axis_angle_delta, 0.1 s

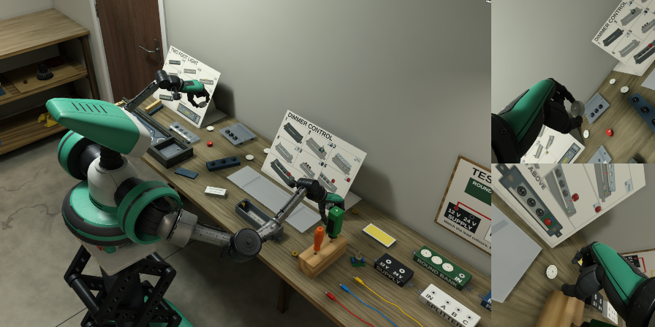R 651 -439 967, 0 -34 -94, 100 -1 0, 32, tips 15 14 125, 15 79 125, 6 43 74, -10 40 66, -21 40 60. L 600 278 1165, 35 3 -93, -88 35 -32, 19, tips 15 -24 124, 15 -71 125, 7 -45 63, -10 -42 56, -22 -42 51. Base. Camera -459 -1142 2232, 53 57 -62, 74 -67 2

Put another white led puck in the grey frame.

right position: 0.4 -0.1 -3.9; rotation: 0.41 -0.78 0.47 0.1; thumb: 0.0 0.0 0.0; index: 0.0 0.0 0.0; middle: 0.0 0.0 0.0; ring: 0.0 0.0 0.0; little: 0.0 0.0 0.0
left position: 0.0 0.0 0.0; gripper: 0.4; thumb: 0.1 -1.0 -0.2; index: 0.1 1.0 -0.2; middle: 0.0 0.0 0.0; ring: 0.0 0.1 0.1; little: 0.0 0.0 0.0
base: 0.0 0.0 0.0
